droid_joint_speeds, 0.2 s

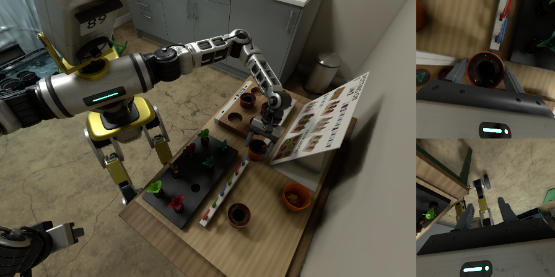R joints 119 42 -123 95 -55 90 46, 403 -220 174, -34 2 -94, -6 -100 0, 54. L joints 91 94 -104 100 -69 65 -65, 369 430 71, 19 -38 -91, -90 -44 -1, 75. Torso joints 334. Base. Camera 669 50 748, -52 28 -81, 48 88 0

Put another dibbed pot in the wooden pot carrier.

[0.00, 0.00, 0.00, 0.00, 0.00, 0.00, 0.00, 0.51, 0.13, 0.10, 0.27, 0.09, -0.02, 0.37, 0.15, 0.35, 0.000, 0.000, 0.000, 0.00]
